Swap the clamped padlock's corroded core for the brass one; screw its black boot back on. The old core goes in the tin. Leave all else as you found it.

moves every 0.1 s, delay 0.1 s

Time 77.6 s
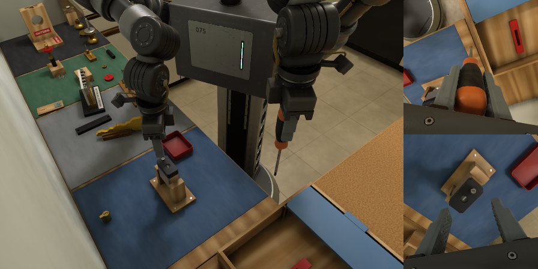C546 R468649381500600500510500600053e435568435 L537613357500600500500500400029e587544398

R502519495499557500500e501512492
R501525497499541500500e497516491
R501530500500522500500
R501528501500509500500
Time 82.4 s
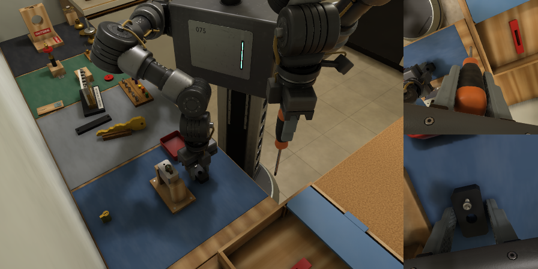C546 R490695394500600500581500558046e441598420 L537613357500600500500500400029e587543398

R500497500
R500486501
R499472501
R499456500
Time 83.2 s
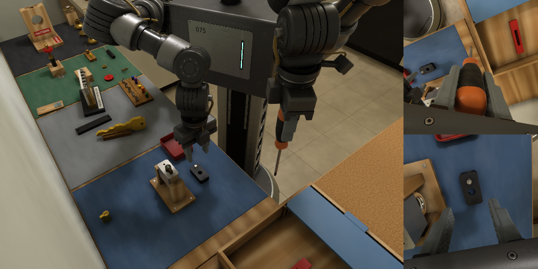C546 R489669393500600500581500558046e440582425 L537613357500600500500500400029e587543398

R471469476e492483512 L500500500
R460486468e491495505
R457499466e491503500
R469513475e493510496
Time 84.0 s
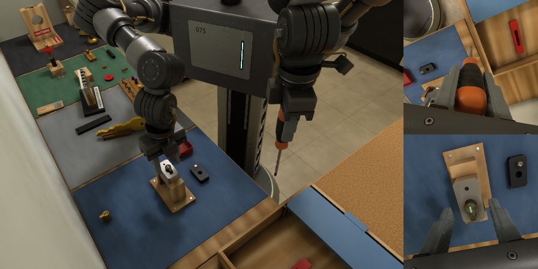C546 R470666378500600500581500558046e435579428 L537613357500600500500500400029e587543398

R500505500
hold
hold
hold
R500500501500500500460
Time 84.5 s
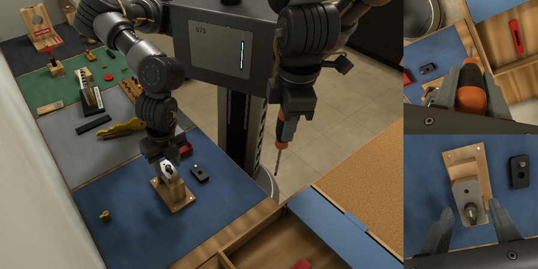C546 R470667378500600500581500558046e435580427 L537613357500600500500500400029e587543398

R500500501500500500460
R500500500500500500460
R500500500500500500470
hold
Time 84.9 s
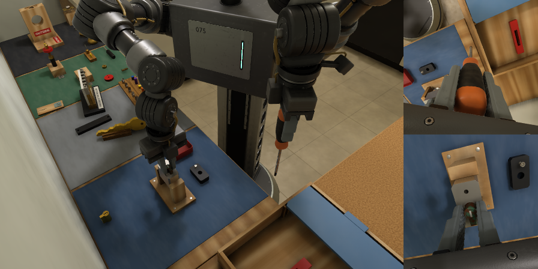C546 R470667378500600500581500558016e435580427 L537613357500600500500500400029e587543398

hold
R500498501
R500496501
R500491500
R500487500
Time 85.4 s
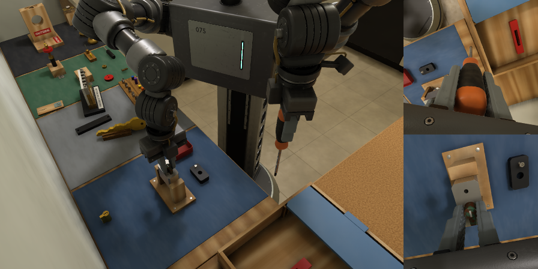C546 R470667378500600500581500558016e435580428 L537613357500600500500500400029e587543398

R500484500
R500483501
R500484505500496500500
R499487512500489500500
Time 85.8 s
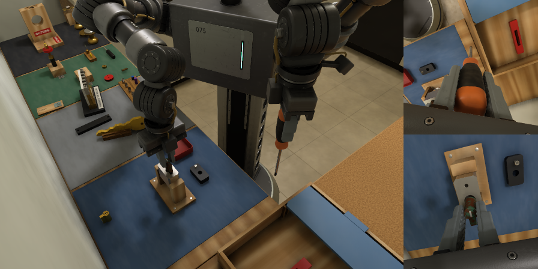C546 R470660379500600500581500559016e436577429 L537613357500600500500500400029e587543398

R499492521500476500500
R500499527500460500500e487484514
R500504530501450500500e488485514
R500505528501447500500e490487512
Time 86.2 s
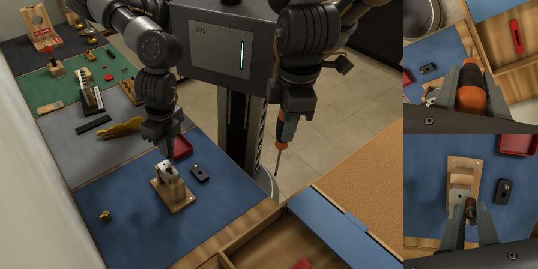C546 R470658387500600500549501587016e432571434 L537613357500600500500500400029e587543398

R500505525501446500500e492488511
R500504524500446500500e494488511
R500504523500445500500e495489511
R500504523501445500500e496490510
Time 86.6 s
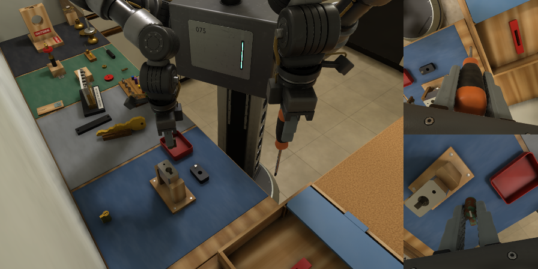C546 R470660398500600500474500596016e429566438 L537613357500600500500500400029e587543398

R499504523501446500500e497490509
R500504522500445500500e497490509
R500505522500446499500e497492508
R500506523501446500500e498493507
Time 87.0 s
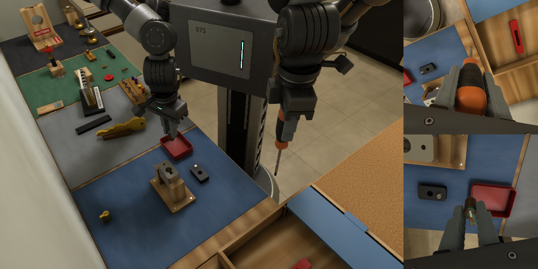C546 R470662407500600500413500549016e428562442 L537613357500600500500500400029e587543398

R500509522501446500500e499496504
R500515521500446500500e499500500
R500520519500449499500e499505496
R500525517500454500500e500510491
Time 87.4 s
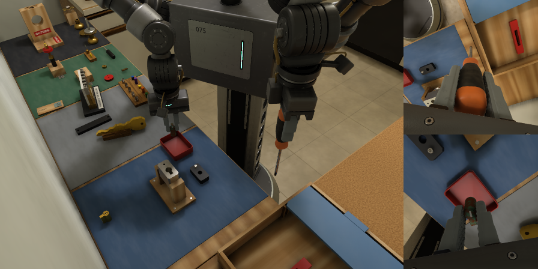C546 R471666415500600500401500483016e427560444 L537613357500600500500500400029e587543398

R500525514500466500500e501513489
R500522512500483500500e501512490
R500515509
R500509505
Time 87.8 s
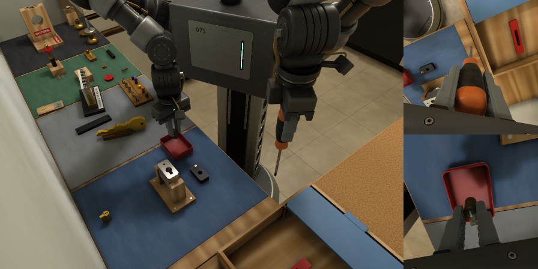C546 R471677422500600500421500439016e427565440 L537613357500600500500500400029e587544398

R500504502
hold
hold
hold
R502503496
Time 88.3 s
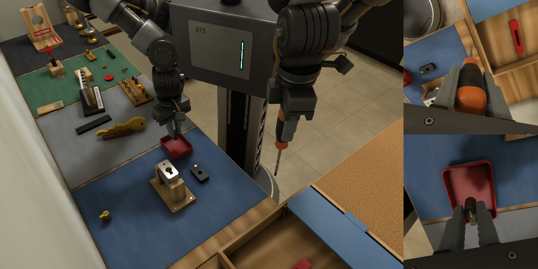C546 R471679422500600500421500439016e428567439 L537613357500600500500500400029e587544398

R505508492
R505516492
R503521495
R501520498
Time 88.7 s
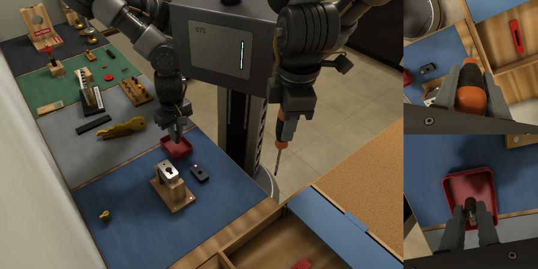C546 R472682420500600500421500439016e429570436 L537613357500600500500500400029e587544398

R500515500
R500509500
R500505501
hold
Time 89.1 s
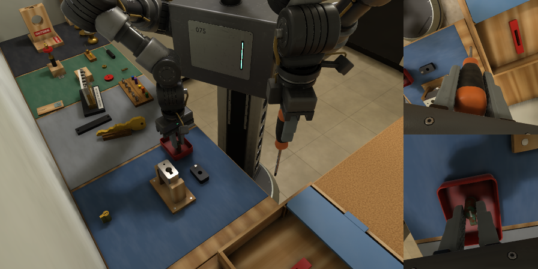C546 R472689419500600500421500439016e430576432 L537613357500600500500500400029e587544398

hold
hold
R499500500500500500524
hold
hold
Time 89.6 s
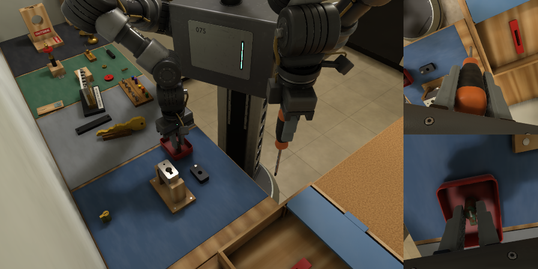C546 R472690420500600500421500439016e430576431 L537613357500600500500500400029e587544398

hold
hold
hold
R500493500
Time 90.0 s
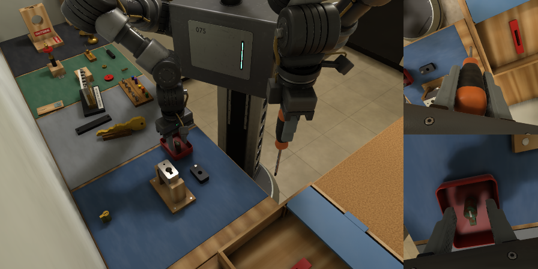C546 R472690420500600500421500439040e430576432 L537613357500600500500500400029e587544398

R500480500e500482511
R493473490500498500500e495478515
R481477474501496500500e488486514
R471486460501487501500e488495508
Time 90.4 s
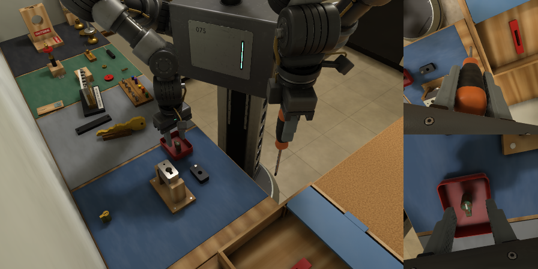C546 R470682417500600500422500437040e429570435 L537613357500600500500500400029e587543398

R465495453502473502500e498501500
R465499452503461504500e502508493
R467501455502453505500e501517489
R468501457501450506500e499520488
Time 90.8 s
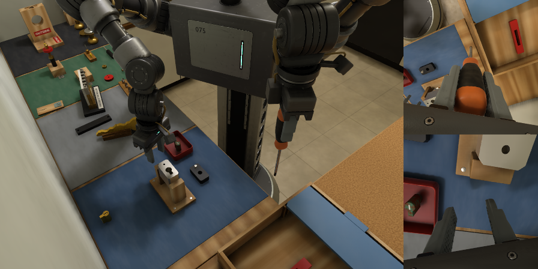C546 R456679398496600503454500411040e427570436 L537613357500600500500500400029e587543398

R468501457500449507500e500520488
R467501455500450507500e499520489
R466502453499453506500e501518490
R467502453498462505500
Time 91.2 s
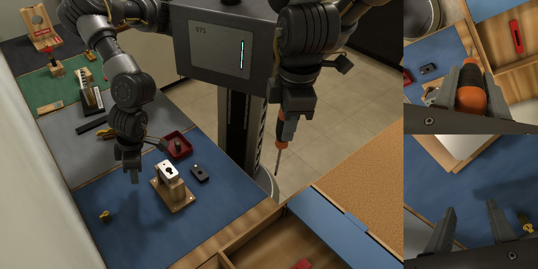C546 R444680382488599498516500401040e426579431 L537613357500600500500500400029e588543398

R469501455498474503500
R474500461499486502500
R479501470499494501500
R486501479
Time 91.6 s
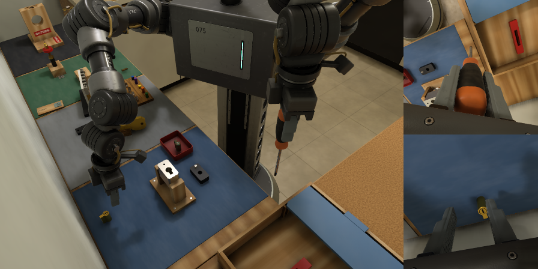C546 R431680364486599492553500415040e429585427 L537613357500600500500500400029e587543398

R492501488
R496500495
hold
R500500500
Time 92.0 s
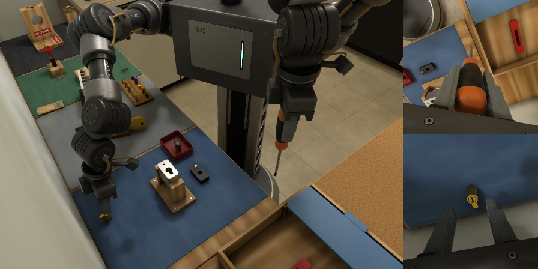C546 R426680358486599491554500416040e431589425 L537613357500600500500500400029e587543398

hold
hold
R499506499
R499511499
R498517498
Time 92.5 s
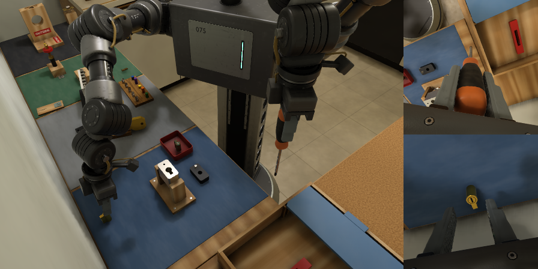C546 R426681358486599491554500416040e431589425 L537613357500600500500500400029e587543398

R498519497
R498517498
R499513498
R499507499
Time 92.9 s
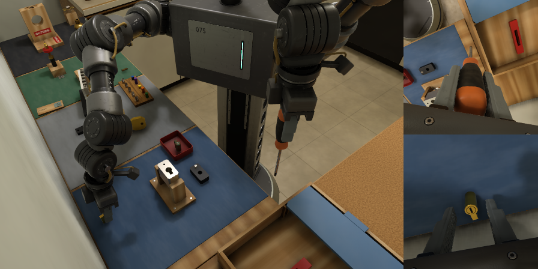C546 R425689357486599491554500416040e431595423 L537613357500600500500500400029e587543398

R500504500
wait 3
R500500500500500500460
hold
hold
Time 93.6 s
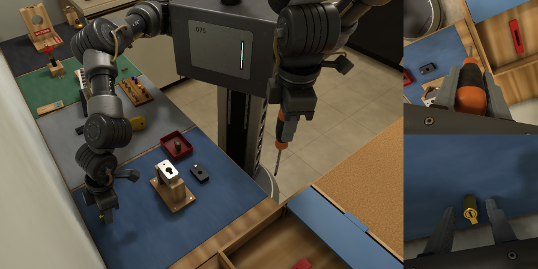C546 R425691357486599491554500416040e431596422 L537613357500600500500500400029e587543398

hold
hold
hold
R501494501
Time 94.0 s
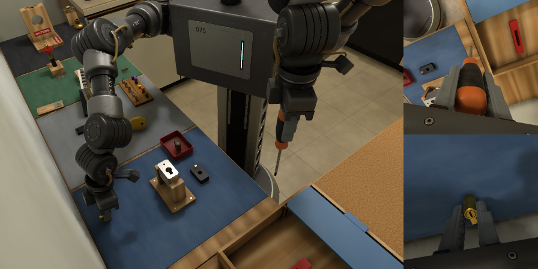C546 R425691356486599491554500416016e431597422 L537613357500600500500500400029e587543398

R502485502
R509473505
R521464512
R527463515500513500500
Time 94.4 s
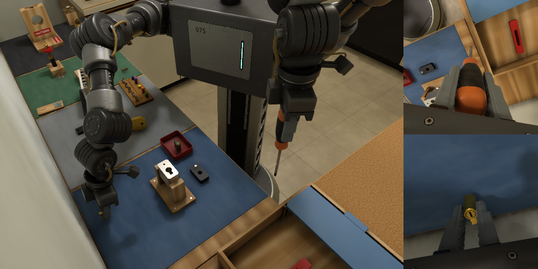C546 R426687357485598491554500416016e432592424 L537613357500600500500500400029e587543398

R524471515500536500500
R519481512500553500500
R516486510500559500500e521513490
R514488509501560500500e523516491
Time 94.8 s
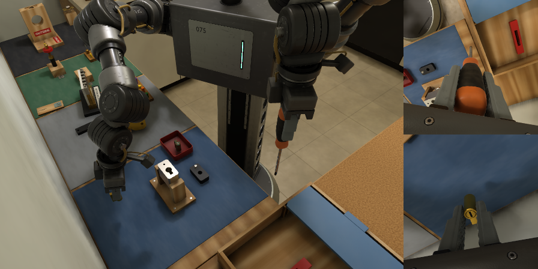C546 R436673363483598497514499401016e437585425 L537613357500600500500500400029e587543398

R513489510501560500500e526508494
R513488509500559500500e524499497
R513488509500559500500e517495500
R513489508500559500500e508495501
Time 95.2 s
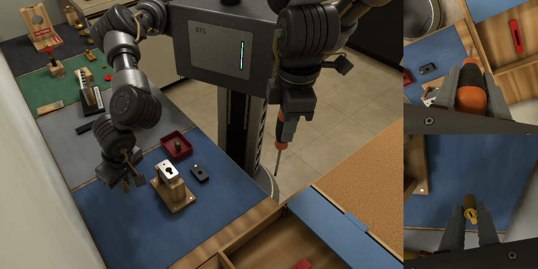C546 R442668367487598512434500425016e447588422 L537613357500600500500500400029e587543398

R513490507500559500500e499494502
R512490505500560500500e490492504
R512490506500560500500e482491506
R513490506500560500500e474492507
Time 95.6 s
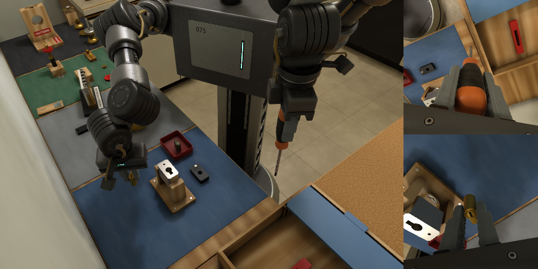C546 R448664369500598517400500500016e447586423 L537613357500600500500500400029e588543398

R513490505500560500500e467498507
R513492505500559500500e461504507
R513493505500559500500e459508508
R513493504500558500500e462508509
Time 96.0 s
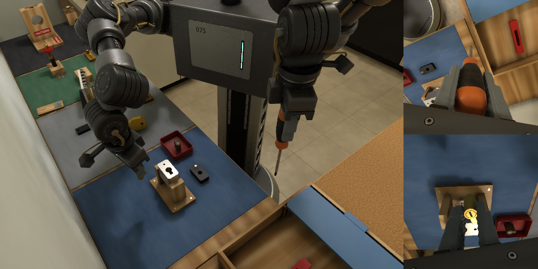C546 R453660371513599511435500576016e434585426 L537613357500600500500500400029e587544398

R513493504500555499500e470503509
R514494505500553499500e477497510
R514495506500552499500e483498508
R515496506500552500500e489496507
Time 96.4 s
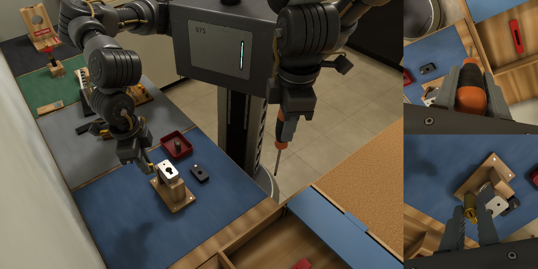C546 R458657373517599498508500600016e421586430 L537613357500600500500500400029e587543398

R516497507501553500500e496498503
R517498508501553499500e504492502
R518502509500542499500e508490501
R517508509500525500500e509491500
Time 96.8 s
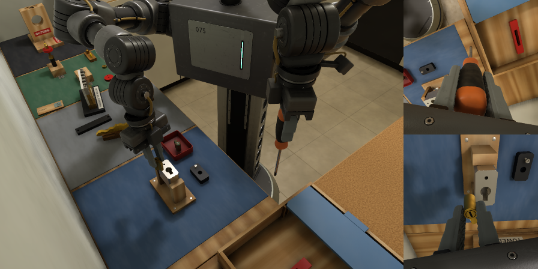C546 R464656375513599488568500573016e419584432 L537613357500600500500500400029e587544398

R512511507500512500500e507496498
R505511504e503499499
R501508501e501498501
R499504500e502497501
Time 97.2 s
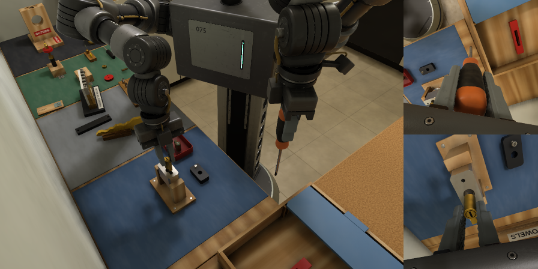C546 R470660378508598485588500547016e422582431 L537613357500600500500500400029e588543398

R499501500e501497501
Re501497501
hold
hold
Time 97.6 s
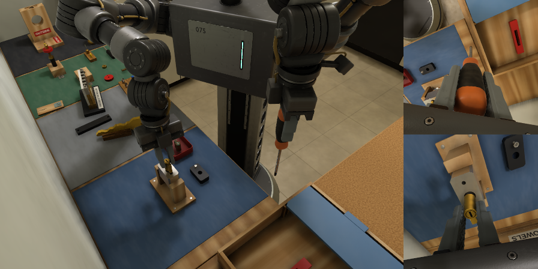C546 R470661378508598485588500547016e422581432 L537613357500600500500500400029e587543398

R500502501
R500504501
R501504500
hold
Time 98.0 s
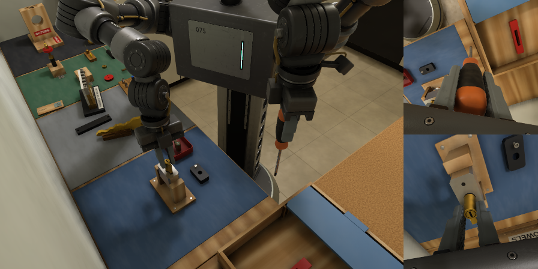C546 R470662378508598485588500547016e422581432 L537613357500600500500500400029e587544398

hold
R499500500
R500500500
R501500501
R500500502
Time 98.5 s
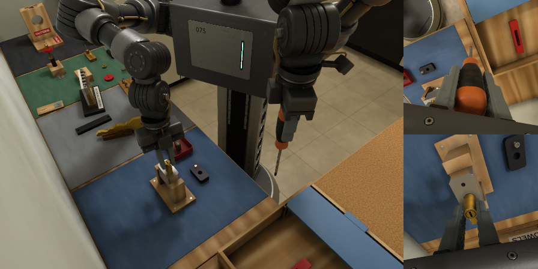C546 R470663378508598485588500547016e422582431 L537613357500600500500500400029e587544398

R499500502
R499500501
hold
R499501501
R500501502
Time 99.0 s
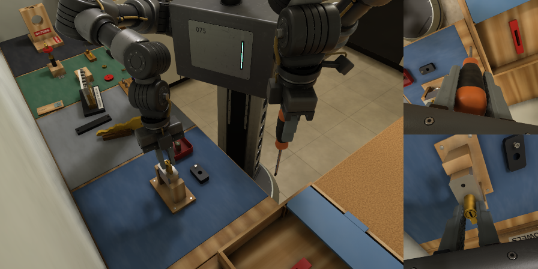C546 R470663378508598484588500547016e422582432 L537613357500600500500500400029e587544398

R500501501
R500501501
hold
hold
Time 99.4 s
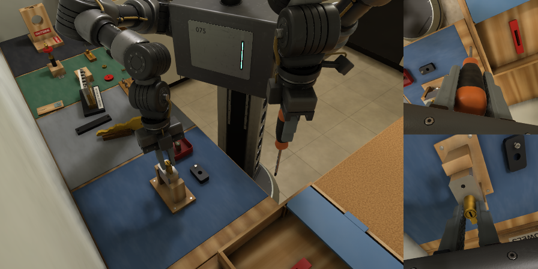C546 R470664378508598484588500547016e422582431 L537613357500600500500500400029e587544398

hold
R500503500
R500507501
R500508501
R500507501
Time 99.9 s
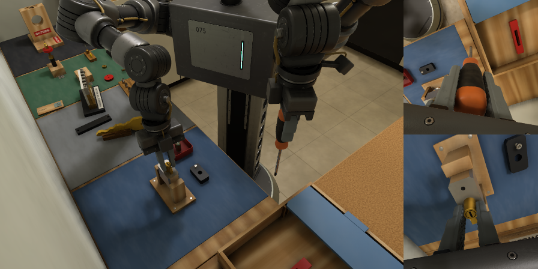C546 R470666378508598484588500547016e422583431 L537613357500600500500500400029e587544398

R500506501
R500504501
R500502501
hold
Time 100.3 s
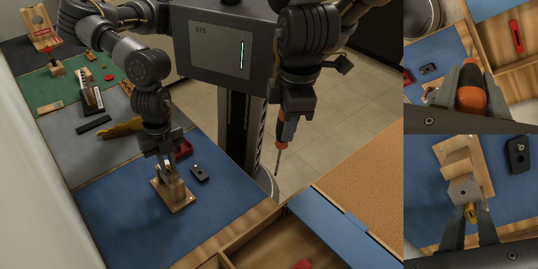C546 R470668378508598484588500547016e421585430 L537613357500600500500500400029e587544398

hold
R500501501500500500540
hold
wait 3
R500500500
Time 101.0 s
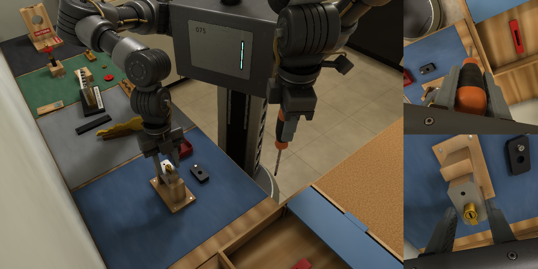C546 R470668378508598484588500547045e421585430 L537613357500600500500500400029e587544398

hold
hold
R500495500
R500486500501500500500
R507479506502499501500
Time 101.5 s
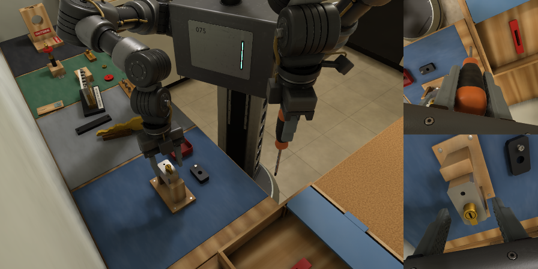C546 R470668378508598484588500547056e421585430 L537613357500600500500500400029e587544398

R519477515503497502500
R531484524504496503500
R539494531505496503500
R538510530505496503500e528499492
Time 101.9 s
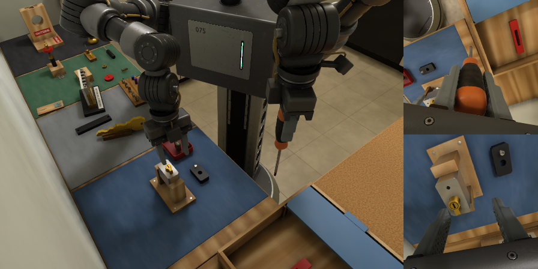C546 R477659383506599488587500550056e427579431 L537613357500600500500500400029e587543398

R529528523505496503500e525510488
R516541515505496503500
R506547507505496502500
R501543502503497502500
